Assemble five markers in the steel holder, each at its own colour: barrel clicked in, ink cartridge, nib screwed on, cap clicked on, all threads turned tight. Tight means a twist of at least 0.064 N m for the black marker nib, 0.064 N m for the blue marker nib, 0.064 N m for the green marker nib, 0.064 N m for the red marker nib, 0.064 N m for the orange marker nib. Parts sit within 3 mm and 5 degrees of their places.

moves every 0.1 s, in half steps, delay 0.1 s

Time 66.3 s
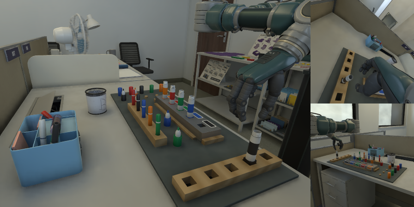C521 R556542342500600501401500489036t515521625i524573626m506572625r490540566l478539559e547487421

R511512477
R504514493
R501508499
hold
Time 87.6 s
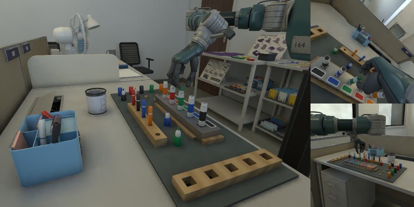C521 R526541405498600500408499461029t515527624i523571625m504573624r490540566l479539559e551485497

R431504470i501497500m501497501
R424522468m501496500
R422524467
R425524467
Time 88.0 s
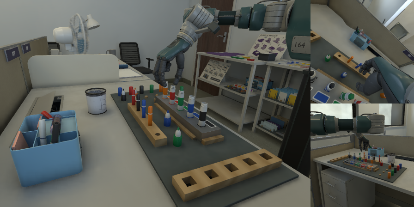C521 R512540399501600500408501460029t515525624i524569625m506570625r490540566l479539559e547484491

R431524470
R445522476
R459518481
R477516489
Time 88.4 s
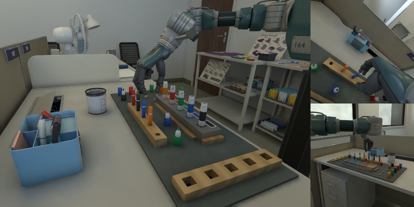C521 R497545393501600500408501460029t515525624i524569625m507569625r490540566l479539559e544487482

R493514496
R501510499e499500496
R501504499
hold
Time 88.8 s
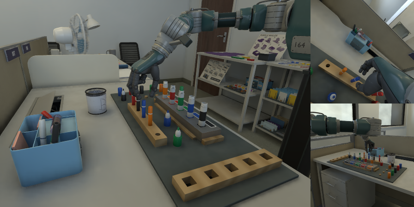C521 R494549392500600500408501460029t515525624i524569625m507569625r490540566l479539559e543488479

hold
hold
R503504500500502500500
R500510500
R500516500
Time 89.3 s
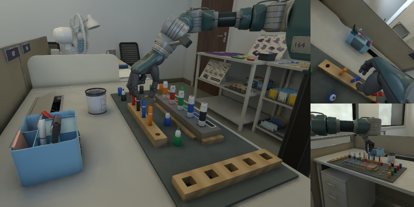C521 R494549392500600500408500461029t515525624i524569625m507569625r490540566l479539559e543488479

R501520499
R501518499499500501500
R501512499
R503506500
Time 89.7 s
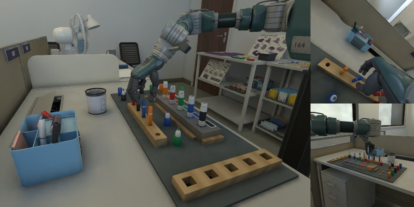C521 R493553392500600500408500461029t515525624i524569625m507569625r490540566l479539559e543490479

R503502500
hold
hold
Rt500504501i498497500m498497501
Rt500507501i498494499m498494498
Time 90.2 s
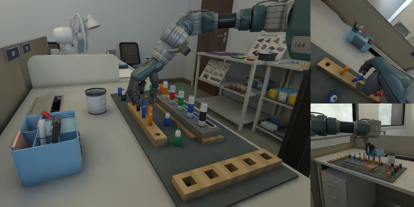C521 R493554392500600500408500461028t515525624i524569625m507569625r490540566l479539559e543490479

Rt500507500i499494499m498494498
Rt501509499i500494498m499494497
Rt501510498i500494498m499494497
Rt501509499i499495499m500494498
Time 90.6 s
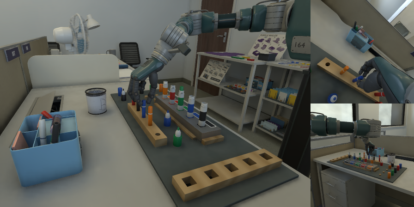C521 R493554392500600500408500461012t516534624i522561623m504561623r490540566l479539559e543490479

Rt501509498i499496499m500495498
Rt501509498i499496499m501495498
Rt501512496i499495498
Rt500512496
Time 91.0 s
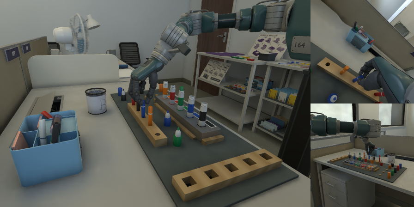C521 R493554392500600500408500461005t517539624i521559623m504558621r490540566l479539559e543490479

Rt499512496
Rt499512496
R501496499
R503478500
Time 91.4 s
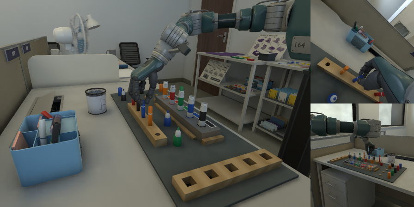C521 R493554392500600500408500461004t516539624i521559623m504559622r490540566l479539559e543490479

R504456499
R514430497
R528418497
R554424497
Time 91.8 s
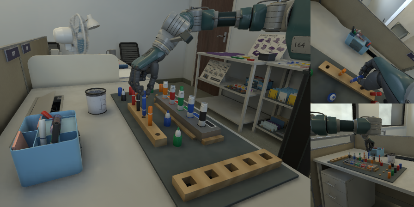C521 R495544392500600499408500461004t516539624i521559623m504559622r490540566l479539559e543487480

R576442498
R592456496
R595460496
R596462495501500499500
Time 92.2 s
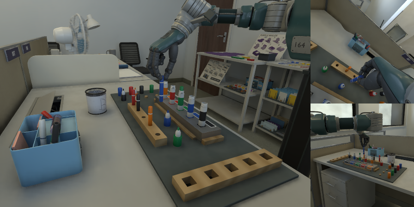C521 R510532392499600499408499461004t516539624i521559623m504559622r490540566l479539559e544481483

R593464495
R583470493e500474494
R569476496e500478492
R548490497
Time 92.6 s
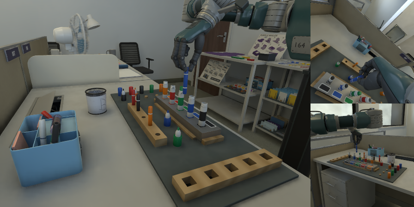C521 R528525391500600499408499461004t516539624i521559623m504559622r490540566l479539559e545477483

R528504497
R511510497
R504506499
hold
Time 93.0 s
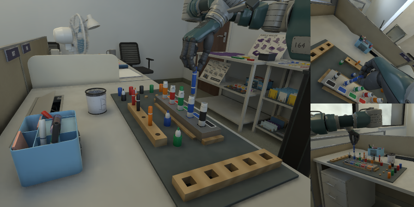C521 R533525391500600500408500461004t516539624i521559623m504559622r490540566l479539559e544476482

hold
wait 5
R501504499501500501500
R501510499503500503500
R501512499
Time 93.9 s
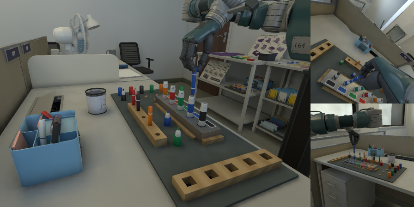C521 R533526391500600500408500461004t516539624i521559623m504559622r490540566l479539559e544476482

R503512497
R503510497
R503510500
R503506500
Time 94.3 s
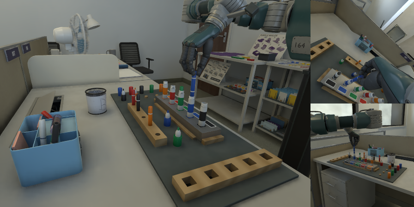C521 R533529390499600501408500461004t516539624i521559623m504559622r490540566l479539559e544477481

hold
hold
R501506499
R501516499
R503526500
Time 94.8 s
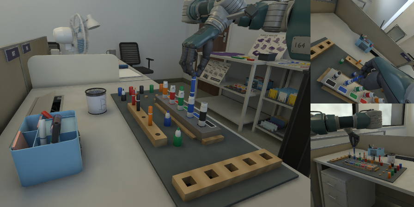C521 R533530391499600501408499461004t516539624i521559623m504559622r490540566l479539559e544478482

R503532500
R503538500
R503544497
R503542497
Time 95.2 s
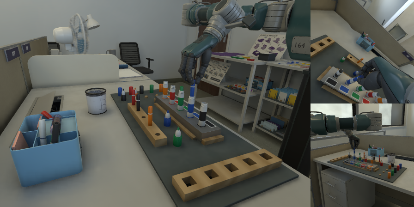C521 R533536391499600501408500461004t516539624i521559623m504559622r490540566l479539559e544482482

R503538500
R503528500
R503520500
hold
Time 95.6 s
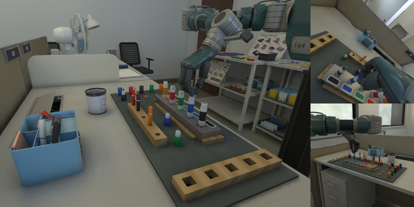C521 R533544391499600501408500461004t516539624i521559623m504559622r490540566l479539559e544486481

R501502499
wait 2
Rt500509497i500496498m500496498
Rt500503499i500499499m500499499
Rt500499500i500501500m500501500
Rt500499500
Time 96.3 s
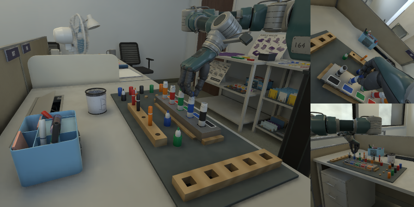C521 R533545391499600501408500461005t516539624i521560623m504559621r490540566l479539559e544486481

Rt500498500i500502501m500502501
R503498500t500498500i500503501m500503501
R503486500t500492500i500507501m500507501
R500472497t499488500i501509501m501510502
